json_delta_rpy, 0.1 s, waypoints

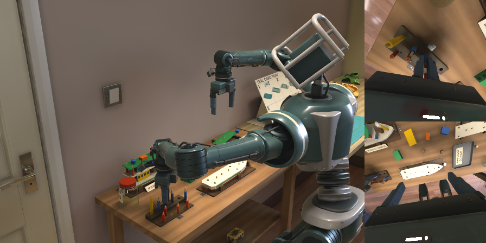R 416 15 300, 0 0 -100, 0 -100 0, 110. L 393 388 49, 0 0 -100, 50 -86 0, 9. Base. Camera -479 1213 817, 64 -68 -36, -73 -68 -2

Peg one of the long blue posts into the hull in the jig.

{"right": {"position": {"x": 3.5, "y": 0.4, "z": -1.6}, "grip": 0.64}, "left": {"position": {"x": 0.4, "y": -2.5, "z": 37.7}, "rotation": {"roll": -0.2, "pitch": 0.0, "yaw": -0.9}, "grip": 0.00}, "base": {"forward": -0.1, "left": 0.0, "turn_left": 0.0}}
